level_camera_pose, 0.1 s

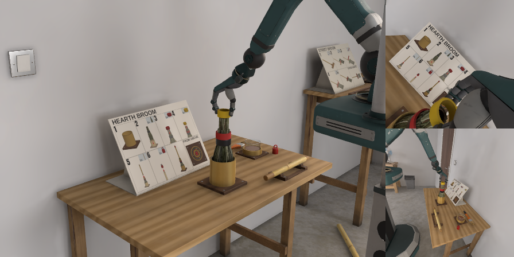R 113 424 1557, 0 100 0, -79 0 61, 43, tips 15 14 125, 21 72 125, 5 72 125. Base. Camera 719, 0 30 95, 100 0 0
R528606639500600500421500561043t500500500i500500500m500500500 B500500500

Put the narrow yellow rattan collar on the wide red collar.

R529607639500600500421500561028t501515498i499491498m500494498
